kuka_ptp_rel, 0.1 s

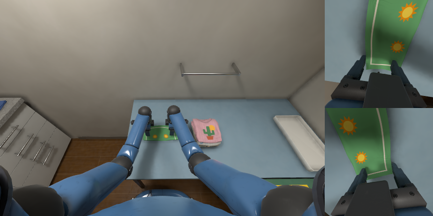R joints -18 24 68 -1 -90 -73, 562 -66 34, 3 0 -100, 100 0 3, 74. L joints -13 21 73 0 -91 -76, 556 103 32, 3 0 -100, -100 0 -3, 74. Torso joints 737. Base. Head 0 52. Camera 107 0 856, 62 0 -78, 0 -100 0

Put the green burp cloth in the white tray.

R: PTP_REL {A1 0.22, A2 -0.85, A3 2.14, A4 0.02, A5 -1.32, A6 -0.24}
R: GRIP(33.8)
L: PTP_REL {A1 0.13, A2 -0.74, A3 1.91, A4 0.00, A5 -1.21, A6 -0.13}
L: GRIP(33.7)
